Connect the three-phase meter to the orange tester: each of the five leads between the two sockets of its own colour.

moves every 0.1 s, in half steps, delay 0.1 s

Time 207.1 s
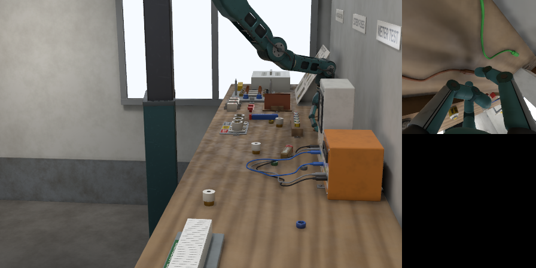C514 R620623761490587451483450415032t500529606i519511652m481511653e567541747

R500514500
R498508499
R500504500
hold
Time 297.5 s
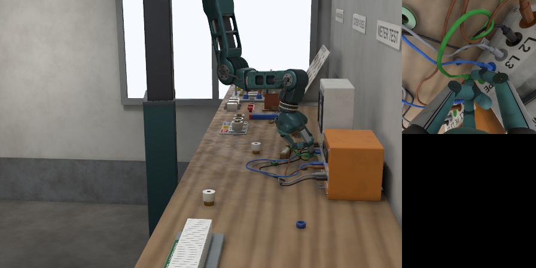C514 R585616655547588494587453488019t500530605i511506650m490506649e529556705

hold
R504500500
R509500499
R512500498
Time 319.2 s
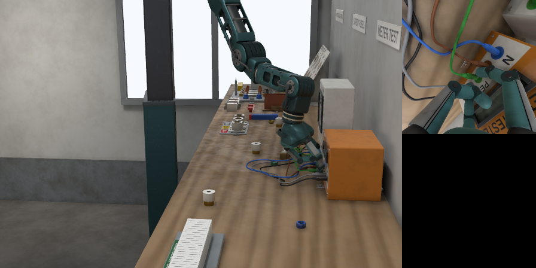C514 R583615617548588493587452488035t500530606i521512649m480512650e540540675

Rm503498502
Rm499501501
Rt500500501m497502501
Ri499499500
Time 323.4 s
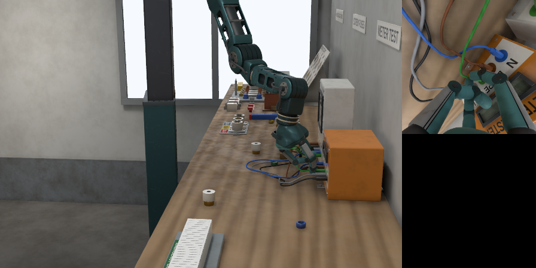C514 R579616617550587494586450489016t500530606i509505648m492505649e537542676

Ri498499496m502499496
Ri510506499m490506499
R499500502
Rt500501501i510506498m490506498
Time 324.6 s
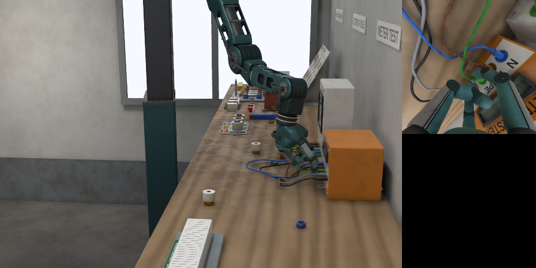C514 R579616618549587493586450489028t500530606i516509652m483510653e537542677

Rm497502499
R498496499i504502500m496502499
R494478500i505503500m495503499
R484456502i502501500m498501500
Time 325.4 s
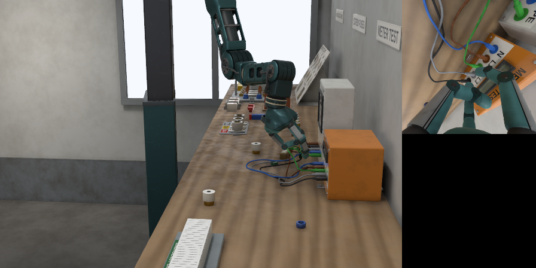C514 R570602619551585489585448491034t500530606i520511652m480512652e531547683

R433452512487500495500
R449464510491500496500
R468476504494498498500
R484488502
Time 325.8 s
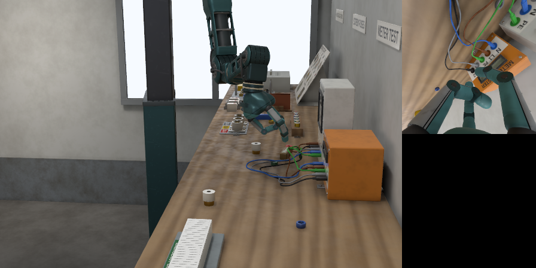C514 R557592621554582481583444496033t500530606i519511652m481511653e523552691

R494496500500500500500
hold
hold
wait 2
Rt500468538i499499500m501499500
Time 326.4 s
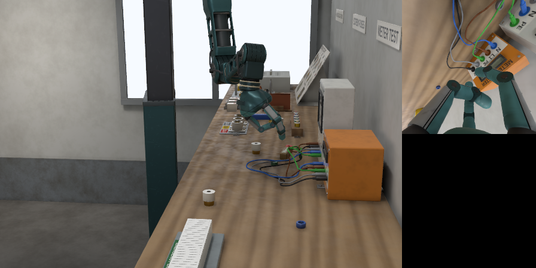C514 R556591621555582481583444496033t500530606i519511652m481511653e522553692

Rt500453543i504502501m496502500
Rt500448534i509505501m491505500
Rt500462513i513508501m487508500
Rt500473505i515509500m485509500
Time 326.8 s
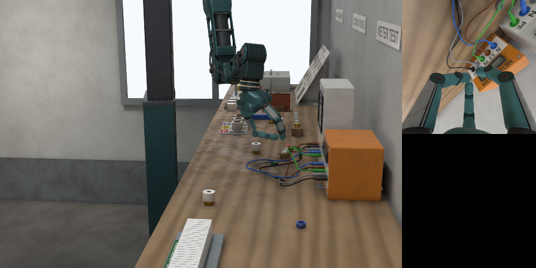C514 R556591621555582481583444496027t500487648i522513653m478513653e522553692

Rt500481502i516509500m484509500
Rt500482500i516509499m484509500
Rt500479500i516509500m484509500
Rt500478500i516509500m484509500
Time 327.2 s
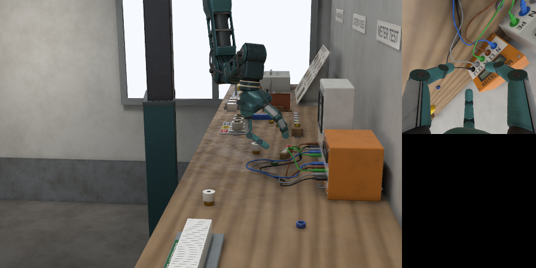C514 R556591621555582481583444496076t500456653i541524653m459524653e522553692

Rt500480500i516509500m484509500
Rt500485499i516509499m484509499
Rt500483499i512507499m485509499
Rt500486500i512507499m488507499
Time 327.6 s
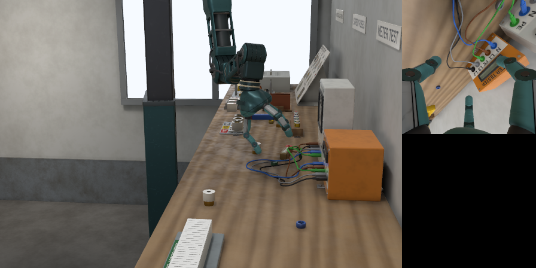C514 R556591621555582481583444496123t500430653i561535653m439535653e522553692

hold
hold
Rt500499500
hold
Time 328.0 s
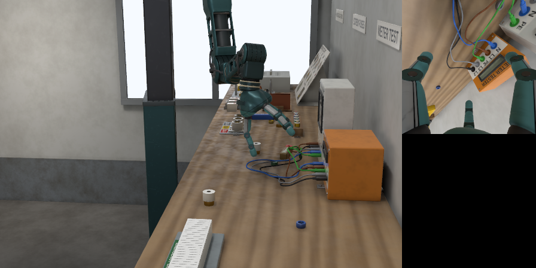C514 R556591621555582481583444496148t500416653i573542652m427542652e522553692

hold
hold
hold
hold
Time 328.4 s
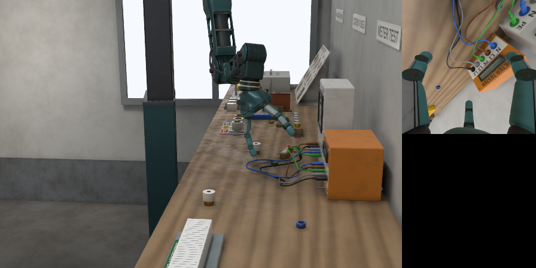C514 R556591621555582481583444496148t500415653i573542652m427542652e522553692

hold
hold
hold
hold
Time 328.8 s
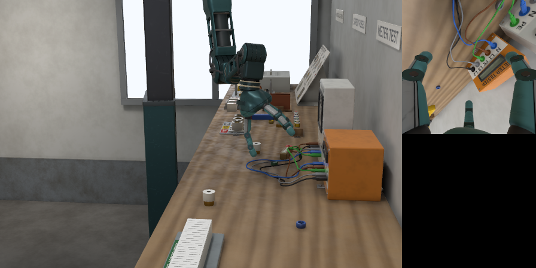C514 R556591621555582481583444496148t500415653i573542652m427542652e522553692

done
